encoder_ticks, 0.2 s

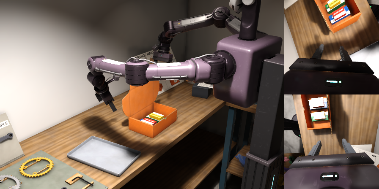R joints 113 11 -130 63 -55 46 -129, 615 -76 1094, -5 24 -97, 99 15 -2, 70. L joints 90 56 -99 65 -72 32 -11, 574 338 1034, 7 -49 -87, -91 33 -26, 54. Torso joints 829. Base. Camera -602 1311 1770, 64 -65 -41, -71 -70 1
3336,2176,564,2770,1426,2570,581,70,3076,2681,927,2787,1230,2410,1928,54,829,0,0,2048

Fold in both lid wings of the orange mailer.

3336,2177,564,2771,1426,2570,582,70,3075,2681,929,2791,1231,2407,1932,54,829,0,0,2048
